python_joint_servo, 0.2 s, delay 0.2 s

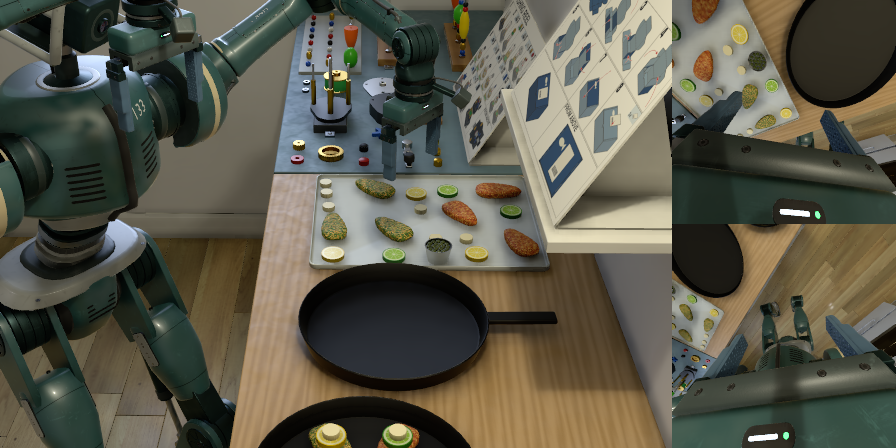R joints 158 15 -117 76 -27 105 -126, 346 -67 475, 0 0 -100, 0 -100 0, 110. L joints -29 127 31 95 121 -85 22, 443 377 244, 0 0 -100, 0 -100 0, 110. Torso joints 394. Base. Camera 1281 -796 1014, -55 64 -53, 76 65 -1
right.servo_j([2.766, 0.260, -2.038, 1.335, -0.467, 1.831, -2.204])
right.gripper.move(0.110)
left.servo_j([-0.499, 2.210, 0.535, 1.650, 2.117, -1.477, 0.378])
left.gripper.move(0.110)
torso.move(0.394)
base.move(0.000, 0.000, 0.000)

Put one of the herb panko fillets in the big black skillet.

left.servo_j([-0.490, 2.171, 0.516, 1.686, 2.088, -1.458, 0.364])
left.gripper.move(0.096)
